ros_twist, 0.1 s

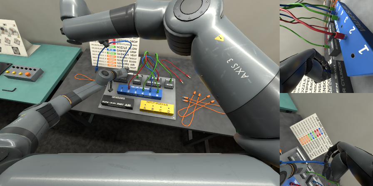R 628 156 382, 2 -34 -94, 100 2 1, 0, tips 17 35 108, 24 51 109, 6 45 63, -14 42 56. L 691 124 79, 65 6 -76, -28 94 -17, 6, tips 15 -33 124, 24 -54 123, 6 -59 124, -16 -80 121. Base. Head 0 57. Camera 116 0 716, 54 0 -84, 0 -100 0

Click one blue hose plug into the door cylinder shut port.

right_twist: {linear: {x: 0.000, y: 0.000, z: 0.000}, angular: {x: 0.00, y: 0.00, z: 0.00}}
right_gripper: {position: 0.000}
right_thumb: {thumb_x: 0.000, thumb_y: 0.000, thumb_z: 0.000}
right_index: {index_x: 0.000, index_y: 0.000, index_z: 0.000}
right_middle: {middle_x: 0.000, middle_y: 0.000, middle_z: 0.000}
right_ring: {ring_x: 0.000, ring_y: 0.000, ring_z: 0.000}
left_twist: {linear: {x: 0.004, y: 0.001, z: 0.060}, angular: {x: 0.00, y: 0.00, z: 0.00}}
left_gripper: {position: 0.000}
left_thumb: {thumb_x: 0.000, thumb_y: 0.000, thumb_z: 0.000}
left_index: {index_x: 0.000, index_y: 0.000, index_z: 0.000}
left_middle: {middle_x: 0.000, middle_y: 0.000, middle_z: 0.000}
left_ring: {ring_x: 0.000, ring_y: 0.000, ring_z: 0.000}
cmd_vel: {linear: {x: 0.000, y: 0.000}, angular: {z: 0.00}}
head: {pan: 0.00, tilt: 0.00}
